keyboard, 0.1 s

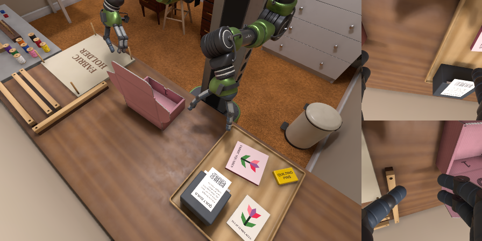R -269 513 686, 4 85 -52, 84 -31 -45, 39, tips 0 -28 145, 12 28 147, -12 27 147. L 108 539 362, -27 90 -34, 82 3 -57, 126, tips 0 75 146, 12 -73 146, -12 -74 146. Base. Camera 690, 1 84 54, 100 -1 0

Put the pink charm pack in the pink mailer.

L> d18 f4 s14 i2 q1 l2
